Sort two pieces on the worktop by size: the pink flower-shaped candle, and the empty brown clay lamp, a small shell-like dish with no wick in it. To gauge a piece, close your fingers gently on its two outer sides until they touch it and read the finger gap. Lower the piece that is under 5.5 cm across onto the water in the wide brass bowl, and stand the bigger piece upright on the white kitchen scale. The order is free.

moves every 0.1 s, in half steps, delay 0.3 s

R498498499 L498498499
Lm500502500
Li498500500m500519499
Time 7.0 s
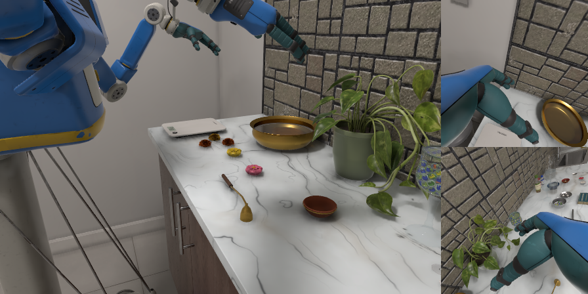C521 R525502403555555563560526424096t515488623i521606624m504606625e453465315 L485513547559562448443486419096t515512623i521394624m504394625e390546553

Li496500500m500544485
Li495500500m501556462
Li496500500m502543456
Lm502520467
hold
Lm501502493
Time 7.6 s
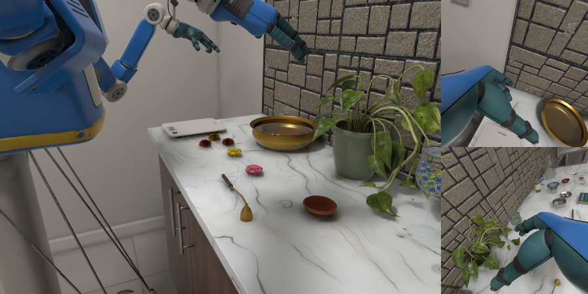C521 R525502403555555563560527424096t515488623i521606624m504606625e454465315 L485514547559562448443486419074t515512623i517395624m505451593e390546553

Lt500499501i500502501m500500495
L500502487t500489501i500517501
L506512470502502501500t500488501i500516501
L522526457504504501500t500487501i500513500
L542538453506506502500t500491501
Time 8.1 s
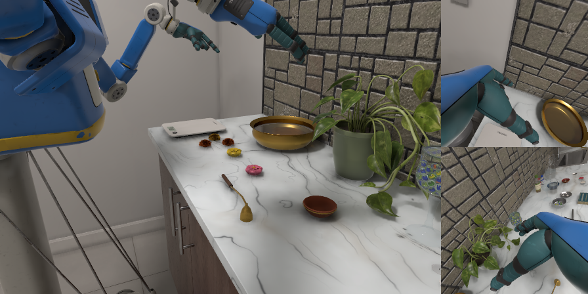C521 R525502403555555563560527424096t515488623i521606624m504606625e454465315 L485514546559562448443486419068t515511623i516399625m506456575e390546553

L558546444508506503500i499502500
L565554430508508503500t500497498
L562554416508508501500t500502500i500506500
L556554408510510501500t500488500i501518499m500500497
L548552402509510503500t500495500i501506500m500500499
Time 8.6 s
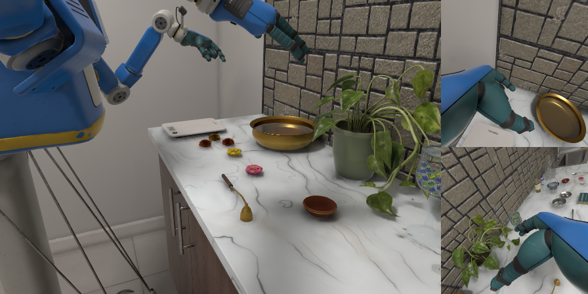C521 R525502403555555563560526424096t515488623i521606624m504606625e454465315 L494522536556565448440488421047t515496625i515412625m506456574e393548551

L541550398509510503500t501483499i501511500m500500498
L531550394508508503500t500504499i500489500m500500502
L524548392508510503500i499490500
L516548391509510503500
L508550390509510503500
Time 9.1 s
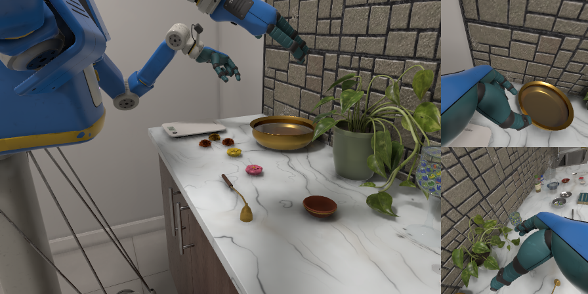C521 R525502403555555563560527424096t515488623i521606624m504606625e454465315 L508538510549571449433493426029t516484625i516425625m506456573e407554544

L497550390509510503500
L489552390509510503500
L482554391509510503500e520522456
L481556393509510503500e518522455
L487558395508510503500e519520452
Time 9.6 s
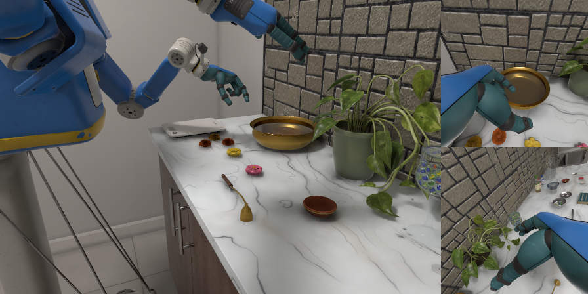C521 R525502403555555563560527424096t515488623i521606624m504606625e454465315 L510549486544575451428496430043t515493624i515414625m506456574e414559535

L494558398508510503500e524520445
L502554405508508503500e526516446
L509546416506506502500e527512448
L510536431504504501500
L508528448
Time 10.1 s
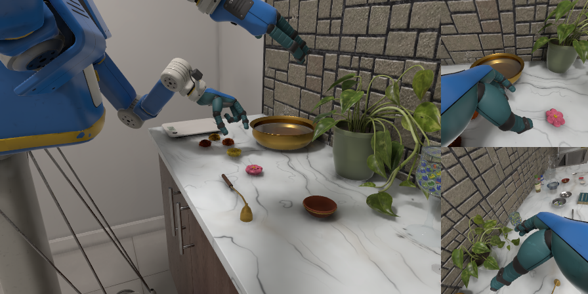C521 R525502403555555563560527424096t515488623i521606624m504606625e454465315 L507564460538580454423500436044t515493624i515414625m506456574e419564524

L504518470
L500508487
hold
hold
hold
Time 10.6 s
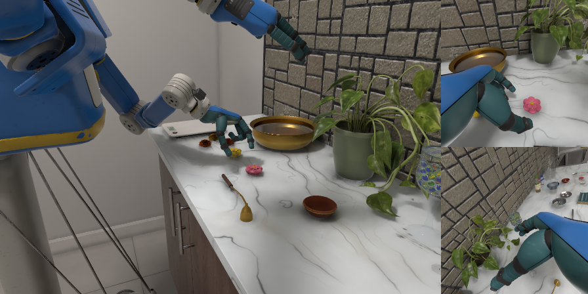C521 R525502402555555563560527424096t515488623i521606624m504606625e454465315 L509572447536582455422501438044t515493624i515414625m506456574e424566513

hold
hold
L497496503
L497494503
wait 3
L513510494
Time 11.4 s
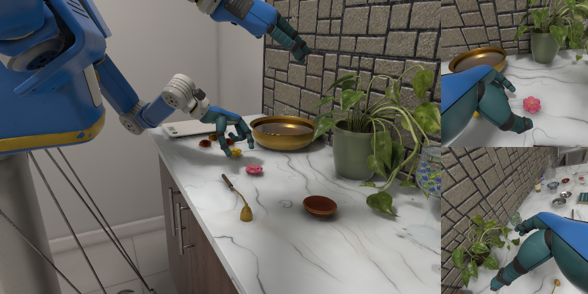C521 R525502403555555563560527424096t515488623i521606624m504606625e454465315 L509572447536582455422500438044t515493624i515414625m506456574e424567513

L526526488500502500500
L535540481
L533544478
L525538477e513498481
L515530482500500500500
L505514491
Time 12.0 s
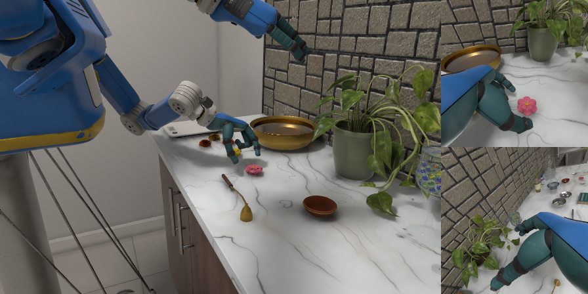C521 R525502403555555563560527424096t515488623i521606624m504606625e454465315 L514577444535582455421500439044t515493624i515414625m506456574e425567511

hold
L497498501
hold
hold
L497500501t500494500i500506500
L499502502
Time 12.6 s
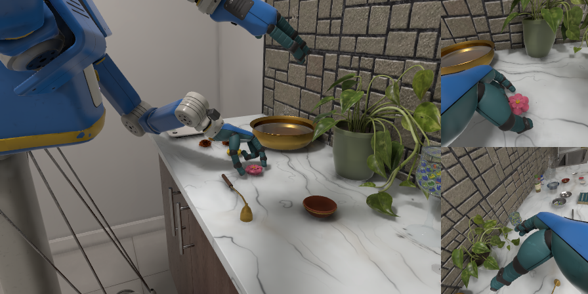C521 R525502403555555563560527424096t515488623i521606624m504606625e454465315 L518583441535582455421500439044t515493624i515414625m506456574e427566508

Lt500494500i500506500
Lt500496500i500505500
L497498501t500496500i500505500
Li500505500
Lt500496500i500505500
Lt500496500i500505500
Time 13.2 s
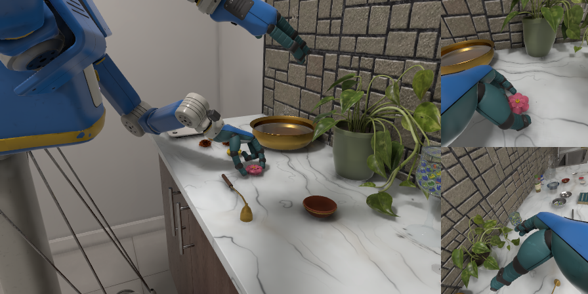C521 R525502403555555563560527424096t515488623i521606624m504606625e454465315 L518584441535582455421500439033t515487624i515421625m506456574e427567508

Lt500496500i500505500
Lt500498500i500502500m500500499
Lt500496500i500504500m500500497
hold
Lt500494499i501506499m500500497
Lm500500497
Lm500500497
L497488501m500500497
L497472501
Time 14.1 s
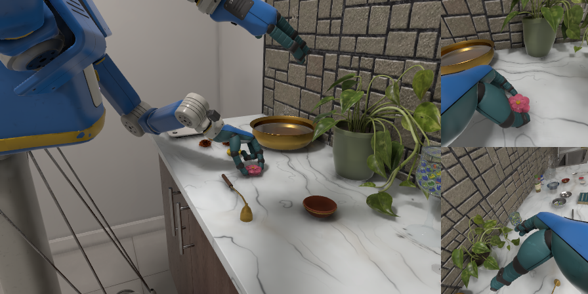C521 R525502403555555563560527424096t515488623i521606624m504606625e454465315 L518584441535582455421500439027t515483624i515426626m506456571e427567508

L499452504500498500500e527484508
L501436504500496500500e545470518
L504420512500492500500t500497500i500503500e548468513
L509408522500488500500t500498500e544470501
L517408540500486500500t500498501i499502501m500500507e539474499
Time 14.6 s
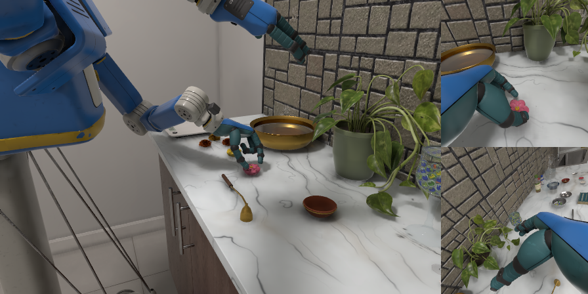C521 R525502402555555563560527424096t515488623i521606624m504606625e454465315 L518578441536582455422500438021t515479624i516431625m506456568e428566508

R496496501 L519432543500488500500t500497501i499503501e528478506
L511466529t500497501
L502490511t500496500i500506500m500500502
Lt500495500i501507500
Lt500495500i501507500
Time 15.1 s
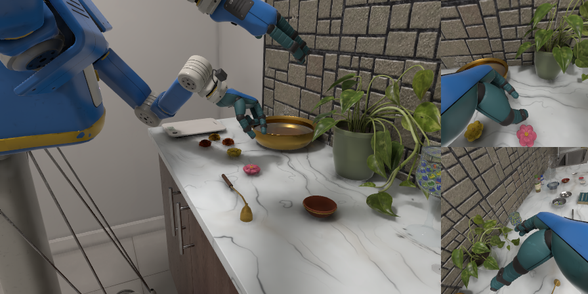C521 R525502402555555563560527424096t515488623i521606624m504606625e454465315 L522560448540582459428500431016t515476624i515433626m506456574e438559510

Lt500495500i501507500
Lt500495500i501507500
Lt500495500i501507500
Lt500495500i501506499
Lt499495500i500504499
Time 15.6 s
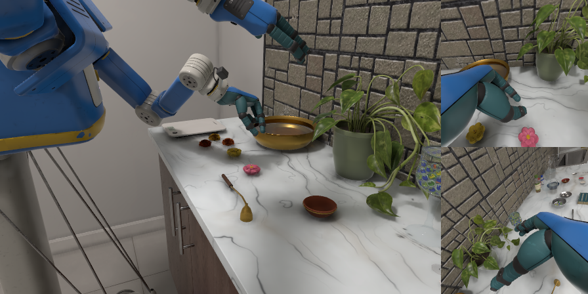C521 R525502402555555563560527424096t515488623i521606624m504606625e453465315 L522559449540582459428500431004t516469625i516443626m506456575e439558511

L496498501t499508500i498488500
L491504501t499521500i498474500
L487510502500502500500t500529500i499468500
L483514500i499474499
L481514500500504500500i500486499
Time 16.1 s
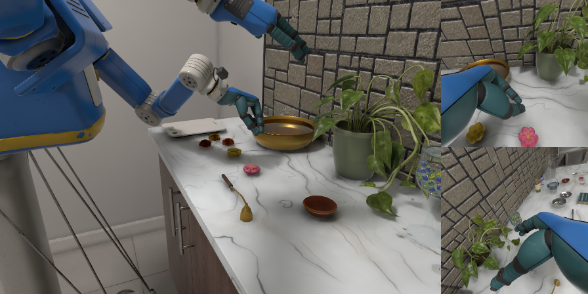C521 R525502402555555563560527424096t515488623i521606624m504606625e453465315 L522560449540582459428500431002t515467625i516444626m506456575e439558511

L479518499500504500500
L478520501500506500500
L478522501498506499500
L478522501498506499500
L478520501
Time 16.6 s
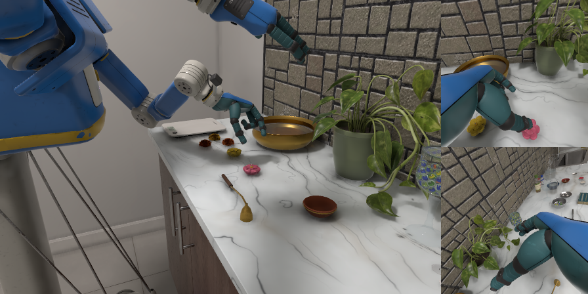C521 R525502402555555563560527424096t515488623i521606624m504606625e453465315 L517564448538582458426500433044t515494625i515414625m506456575e434561513

L480516501500504500500
L483514500
L484514498500504500500
L485512499
L489508500
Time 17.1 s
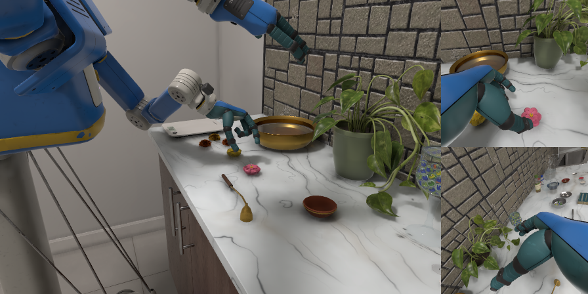C521 R525502402555555563560527424096t515488623i521606624m504606625e453465315 L513570448537582456423500436044t515494625i515413625m506456575e428563515

hold
hold
hold
L505514493e507498498
L512530483
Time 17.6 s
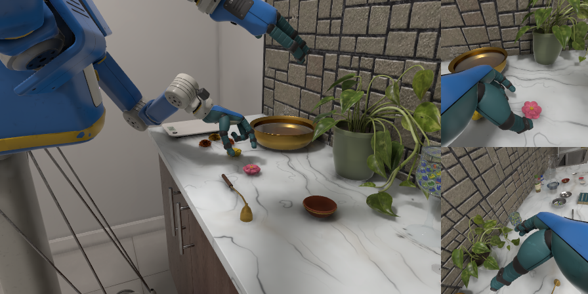C521 R525502402555555563560527424096t515488623i521606624m504606625e453465315 L511572448536582455422500437044t515494625i515413625m506456575e426564516

L519544477
L520544475
L516540478
L512530485
L505514491
hold
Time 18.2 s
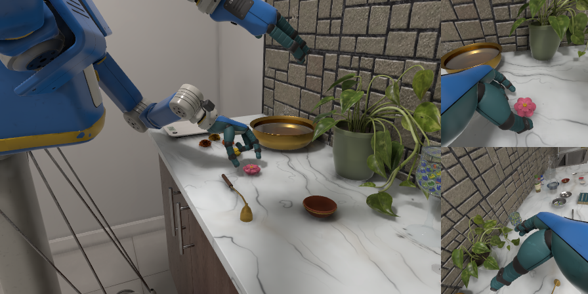C521 R525502402555555563560527424096t515488623i521606624m504606625e453465315 L515579444536582455422500437044t515494625i515413625m506456575e427565513

hold
hold
Lt500496500i500506501
hold
L497498501i500506500
Lt500497500i500504500
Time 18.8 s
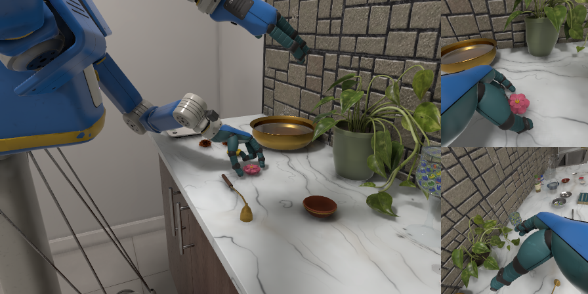C521 R525502402555555563560527424096t515488623i521606624m504606625e453465315 L516584442536582455422500437044t515494625i515414625m506456575e428565510

Lt500497500i500505500
Lt500497500i500505500
Lt500497500i500505500
Lt500496500i500506500
Lt500496500i500506500
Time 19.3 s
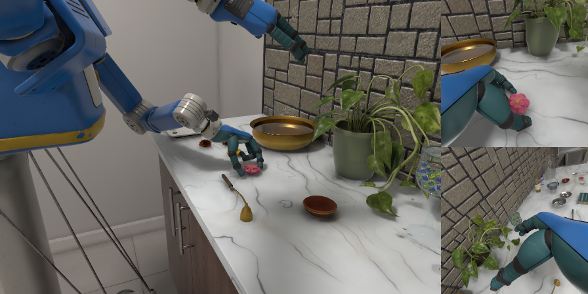C521 R525502402555555563560527424096t515488623i521606624m504606625e453465315 L516584442536582455422500437035t515489625i515421626m506456575e428565510

Lt500496500i500506500
Lt500498499i500503499
Lt500495499i500505499m500500497
hold
Lt501493499i501506499m500500497
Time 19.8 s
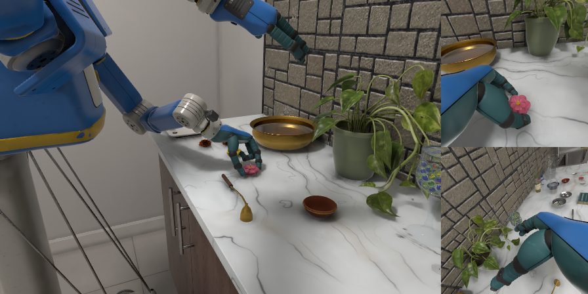C521 R525502402555555563560527424096t515488623i521606624m504606625e453465315 L516584442536582455422500437029t515486625i515428626m506457574e428565510

Lt501494500m500500497
Lm500500497
hold
L497494501m500500498
L499480502
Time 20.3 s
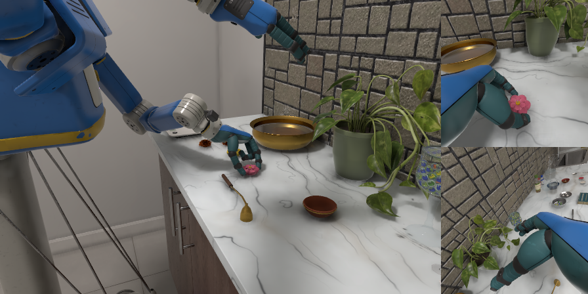C521 R525502402555555563560527424096t515488623i521606624m504606625e453465315 L516584442536582455422500437028t515485624i515428625m506456570e428565510

L499462504e516488504
L499442504500498500500e525484501
L502428507500494500500
L507412515500490500500
L513404528500488500500
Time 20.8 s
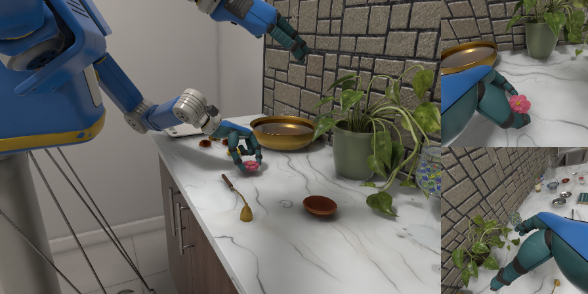C521 R525502402555555563560527424096t515488623i521606624m504606625e453465315 L517578442536582456423500437028t515485624i515429625m506456568e430564511

L524412551500486500500e538472505
L536428572500484500500e534470518
L544454590500482500500e521474529
L548476596500480500500e511482529
L551490601501480498500e506484532
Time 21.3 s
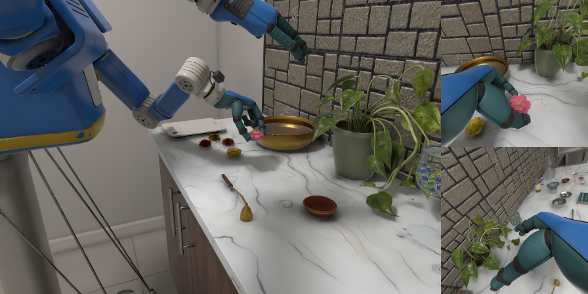C521 R525502402555555563560527424096t515488623i521606624m504606625e454465315 L522558451541582459430500429028t515485624i515429625m506456568e438559511

L551494601501480498500e504484529
L551498601500480500500e503484529
L551502601500480500500e504482525
L552510599500482500500e504484525
L549518594501484498500
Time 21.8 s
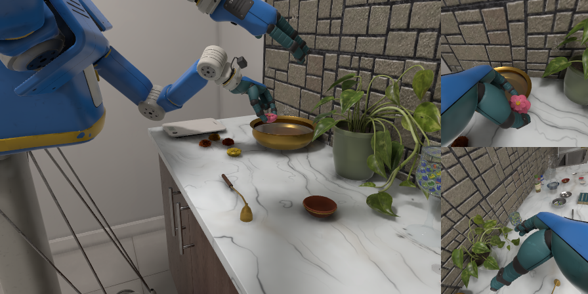C521 R525502402555555563560527424096t515488623i521606624m504606625e453465315 L533555472546582466441500419028t515485624i515429625m506456568e439555517

L539526580501486498500
L531528566501488498500
L523530549500492500500
L517524536500494500500
L508514520
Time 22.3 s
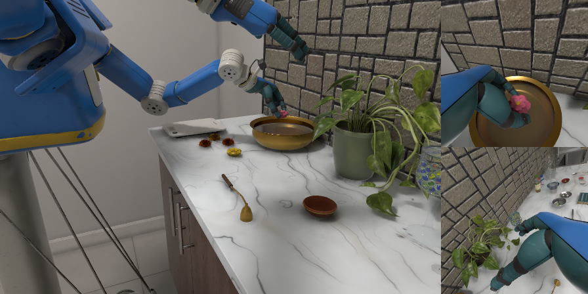C521 R525502403555555563560527424096t515488623i521606624m504606625e453465315 L545560494550582472452500412028t515485625i515429625m506456568e440552522

L501504509
hold
hold
hold
L497508501
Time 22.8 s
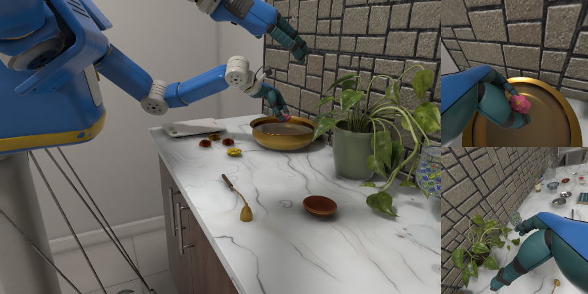C521 R525502402555555563560527424096t515488623i521606624m504606625e453465315 L549565501551582474455500411028t515485625i515429625m506456568e440552523

L497522501
L497534501
L497536501
L497532501
L497528501e494504500
L497520501
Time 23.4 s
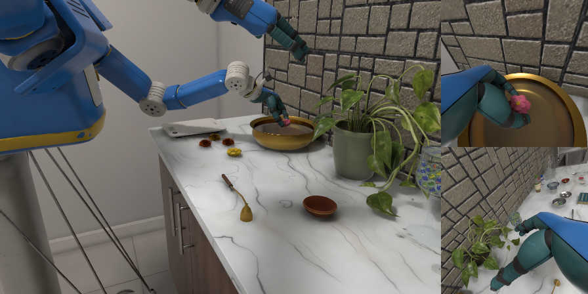C521 R525502402555555563560527424096t515488623i521606624m504606625e453465315 L549569501551582474455500411028t515485625i515429625m506456568e438553522

L497514501
L497506501
hold
L497498501
hold
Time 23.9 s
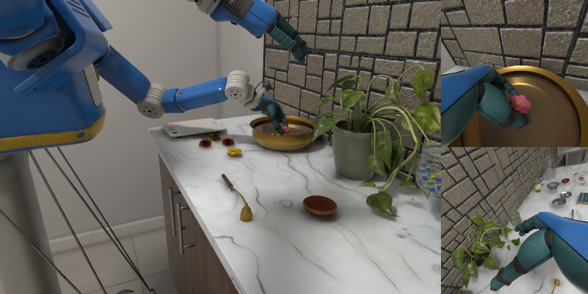C521 R525502402555555563560527424096t515488623i521606624m504606625e453465315 L549576501551582474455500411028t515485625i515429625m506456568e437555522

hold
L497496501t500496500i500503500
L497494501t500505500i500492501m500500502
Lt500515500i500479500m500500505
Lt500518500i500476500m500500506
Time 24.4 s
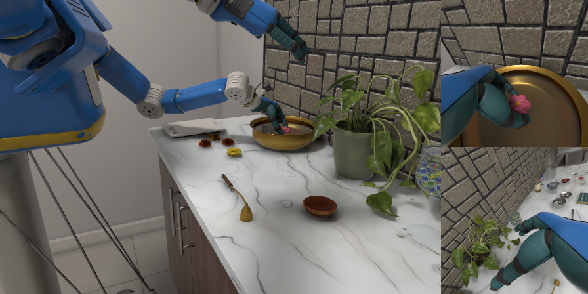C521 R525502402555555563560527424096t515488623i521606624m504606625e453465315 L549576501551582474455500411028t515485625i515429625m506456568e437555522

Li500482499
hold
hold
hold
L495482502
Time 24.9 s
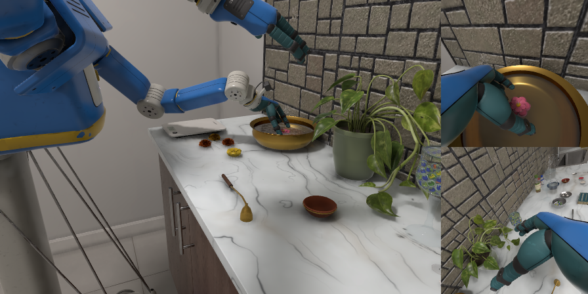C521 R525502402555555563560527424096t515488623i521606624m504606625e453465315 L549575501551582474455500411057t515503625i515404626m506457574e437555522

L490466503
L485446501
L477436494500502500500
L466430471500508500500e502492511
L454438445500514500500e502496507
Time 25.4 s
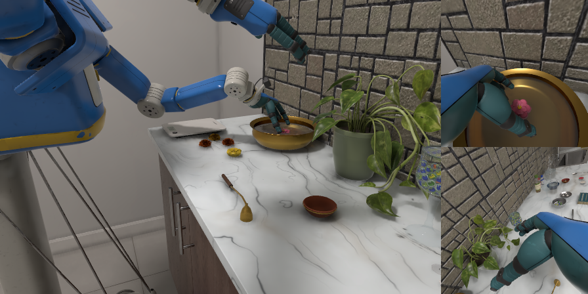C521 R525502402555555563560527424096t515488623i521606624m504606625e453465315 L548570501551582474455500411059t515504625i515403625m506456574e437554523

L446456419502518501500e499504496
L445474404502520501500e498512482
L447488394502522501500e498514476
L449496393500524500500e499514474
L454498390499526502500e504512470
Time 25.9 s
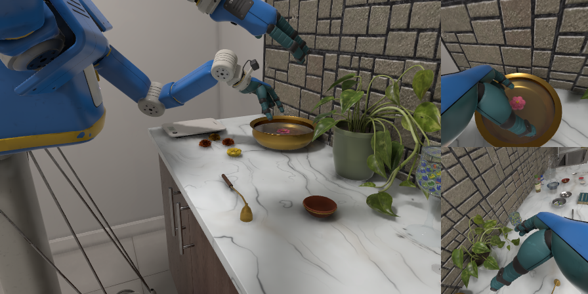C521 R525502403555555563560527424096t515488623i521606624m504606625e453465315 L537558486548582470446501416059t515504625i515403625m506456574e437554523

L460498392499526502500e510508465
L468496389499526502500e519504460
L475498385502526501500e524500456
L486496385502528501500e539484463
L493498383500528500500e556458480
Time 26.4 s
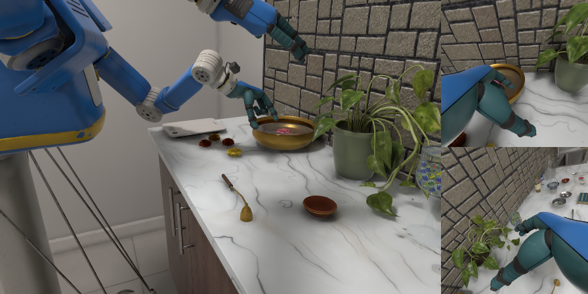C521 R525502402555555563560527424096t515488623i521606624m504606625e453465315 L528558462541583462431501427059t515504625i515403625m506456574e437557517

L503500384499528502500e562448480
L515506386499526502500e555458460
L528512391499526502500e543472439
L538518393500524500500e537476433
L550526401500524500500e533472431
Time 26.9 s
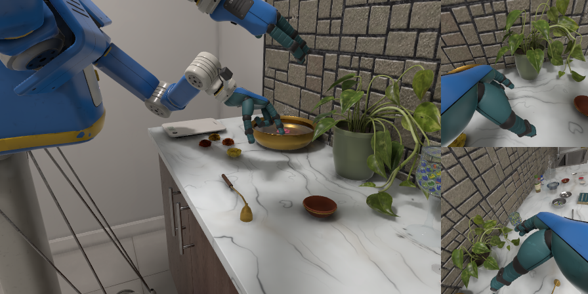C521 R525502402555555563560527424096t515488623i521606624m504606625e453465315 L526559430530584454415501447059t515504625i515403625m506456574e450549507

L558530410500522500500e533468431
L559532425500518500500e537454445
L553528440498514499500e541444457
L543520456498510499500e535442468
L532514469498508499500e527454472
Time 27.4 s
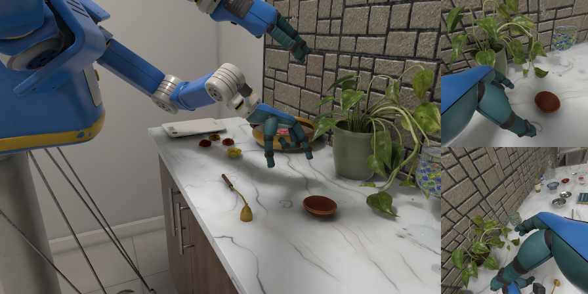C521 R525502402555555563560527424096t515488623i521606624m504606625e454465315 L537565408520584450407500462059t515504625i515403625m506456574e457544493

L519506483e515472482
Le505488491
hold
hold
hold
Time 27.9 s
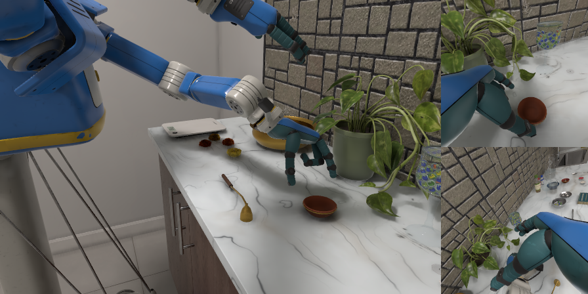C521 R525502402555555563560527424096t515488623i521606624m504606625e454465315 L545570399517584448405500469059t515504625i515403625m506456574e465532486

L501514492e505492487
L503532480e507484475
L506546470501502498500e507480462
L506546470e503482456
L507538475e503482456
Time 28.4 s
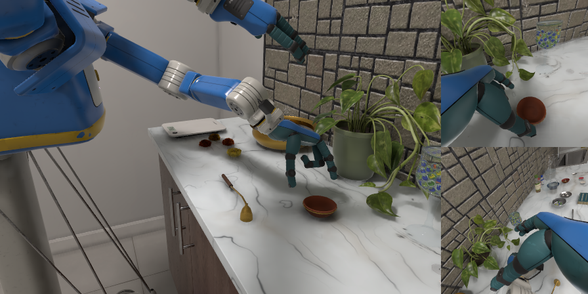C521 R525502403555555563560527424096t515488623i521606624m504606625e454465315 L546573397517584448405500469059t515504625i515403625m506456574e465531484

L504528482e502482465
L501514492
hold
hold
hold
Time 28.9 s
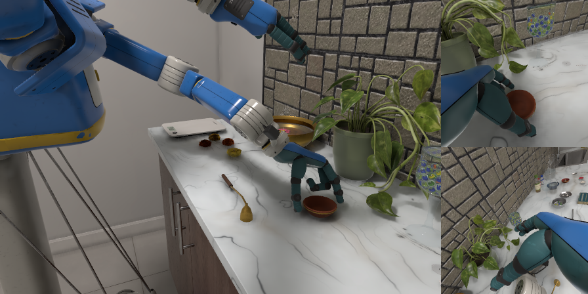C521 R525502402555555563560527424096t515488623i521606624m504606625e454465315 L548582392517584449405501470059t515504625i515403625m506456574e466527476

hold
Lt500496500i500505500
hold
Lt500496500i500505500
Lt500496500i500505500
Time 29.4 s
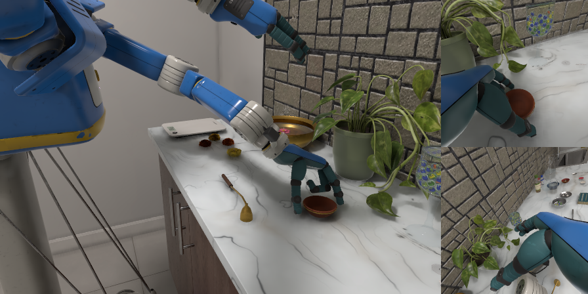C521 R525502402555555563560527424096t515488623i521606624m504606625e454465315 L548582392517584448405501470059t515504625i515403625m506456574e466527475

Lt500496500i500505500
Li500505500
Lt500497500i500505500
Lt500496500i500505500
Li500505500
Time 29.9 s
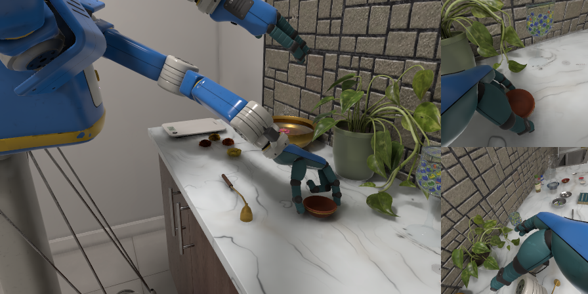C521 R525502402555555563560527424096t515488623i521606624m504606625e454465315 L548582392517584448405501470047t515497625i515412625m506456574e466527475

Lt500497500i500505500
Lt500499500i500502500
Lt500496500i500504500m500500497
hold
Lt500495500i500504500m500500497
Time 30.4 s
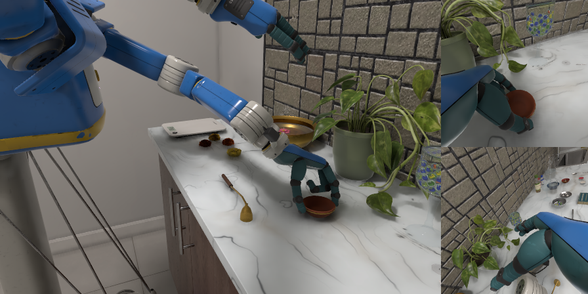C521 R525502402555555563560527424096t515488623i521606624m504606625e454465315 L548582392517584448405501470043t515494625i515417625m506456574e466527475

Li500505500m500500497
Lm500500497
Lm500500497
hold
L497486503
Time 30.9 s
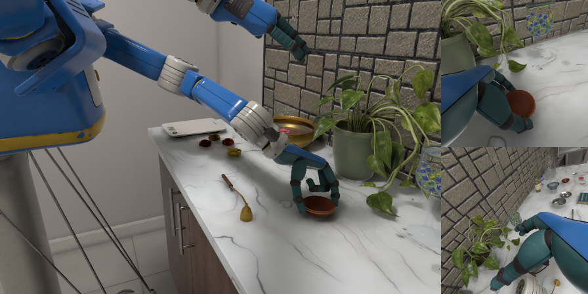C521 R525502402555555563560527424096t515488623i521606624m504606625e454465315 L548582392517584448405501470042t515494625i515417625m506456570e466527475

L496470505e514472507
L494448511500498500500e518466521
L489430519
L477426541500492500500
L464432566500486500500
